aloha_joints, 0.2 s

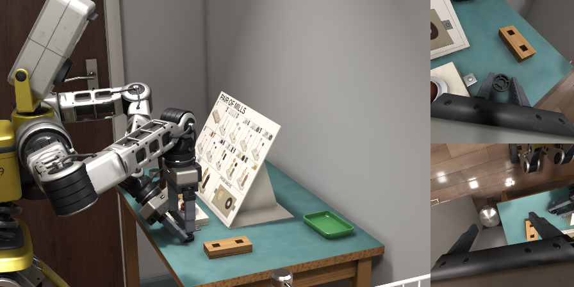R joints 21 98 -4 123 106 -100 33, 301 -379 164, 0 0 -100, 0 100 0, 110. L joints 95 -7 -115 108 -149 60 100, 370 -178 20, 55 -50 -67, -68 -74 0, 36. Torso joints 317. Base. Camera -79 -1690 773, 32 90 -31, 94 -34 -2
[1.658, -0.114, -2.014, 1.885, -2.592, 1.041, 1.737, 0.33, 0.367, 1.717, -0.066, 2.153, 1.855, -1.744, 0.574, 1.00, 0.317, 0.000, 0.000, 0.000]

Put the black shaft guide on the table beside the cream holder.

[1.652, -0.113, -2.018, 1.884, -2.598, 1.043, 1.738, 0.23, 0.365, 1.717, -0.065, 2.152, 1.856, -1.745, 0.574, 1.00, 0.317, 0.000, 0.000, 0.000]
